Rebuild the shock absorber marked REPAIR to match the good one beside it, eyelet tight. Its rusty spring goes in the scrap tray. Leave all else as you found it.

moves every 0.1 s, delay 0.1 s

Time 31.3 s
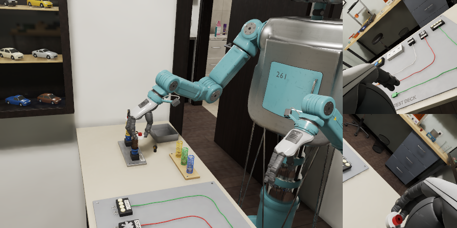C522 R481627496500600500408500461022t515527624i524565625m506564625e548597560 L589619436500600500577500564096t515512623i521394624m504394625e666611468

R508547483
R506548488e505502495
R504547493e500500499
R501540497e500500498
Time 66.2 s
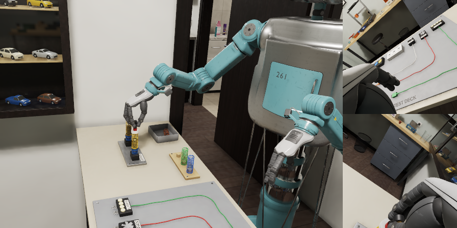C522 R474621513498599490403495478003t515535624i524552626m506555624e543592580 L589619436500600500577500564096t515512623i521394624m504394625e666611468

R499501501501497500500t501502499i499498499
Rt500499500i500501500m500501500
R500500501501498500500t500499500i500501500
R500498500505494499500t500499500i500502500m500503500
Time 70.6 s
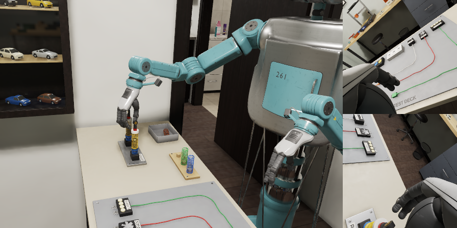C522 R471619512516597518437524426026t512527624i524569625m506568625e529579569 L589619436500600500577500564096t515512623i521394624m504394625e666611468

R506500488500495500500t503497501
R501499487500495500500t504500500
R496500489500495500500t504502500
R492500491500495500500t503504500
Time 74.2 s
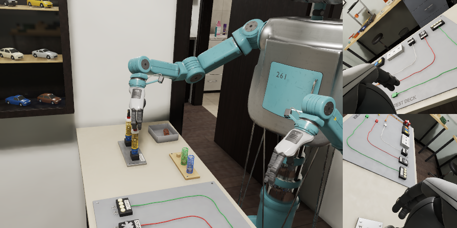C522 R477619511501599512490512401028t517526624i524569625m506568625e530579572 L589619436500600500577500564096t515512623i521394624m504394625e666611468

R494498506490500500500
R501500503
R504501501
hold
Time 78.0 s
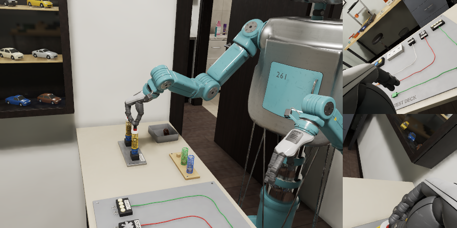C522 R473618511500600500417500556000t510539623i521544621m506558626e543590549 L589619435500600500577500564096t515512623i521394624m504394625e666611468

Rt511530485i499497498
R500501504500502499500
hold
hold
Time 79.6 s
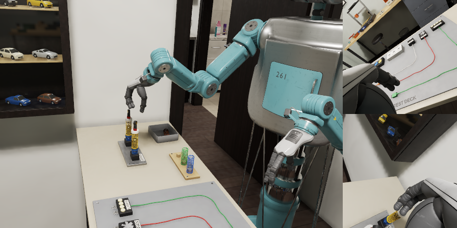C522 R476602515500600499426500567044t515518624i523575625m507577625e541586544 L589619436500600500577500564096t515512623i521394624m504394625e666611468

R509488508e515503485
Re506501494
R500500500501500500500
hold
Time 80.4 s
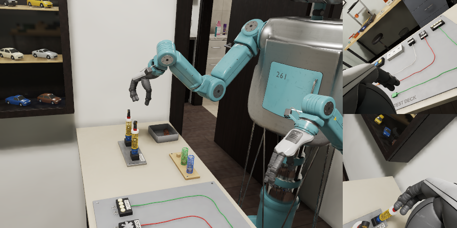C522 R479597517500600500426500567045t515516624i524576625m507577625e547588537 L589619436500600500577500564096t515512623i521394624m504394625e666611468

hold
hold
hold
hold
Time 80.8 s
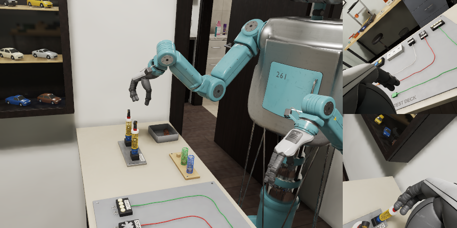C522 R479597517500600500426500567045t515516624i524576625m507577625e547588537 L589619436500600500577500564096t515512623i521394624m504394625e666611468

done
